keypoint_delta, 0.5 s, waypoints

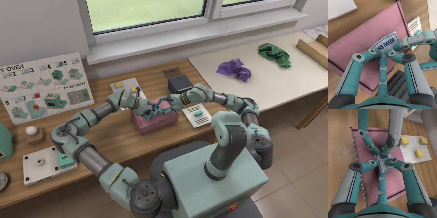R 30 876 717, -77 64 5, 12 6 99, 14, tips 0 -15 146, 13 7 147, -14 7 146. L -15 887 708, 52 79 33, 70 -61 36, 9, tips 0 15 147, 11 -4 145, -11 -3 145. Base. Camera 975, 5 77 64, 100 -6 0

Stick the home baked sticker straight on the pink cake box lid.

R527495513499500495501501504t500500500i500500500m499500501 L498511501519486507480519486t500500500i510479506m490479506 B500500500
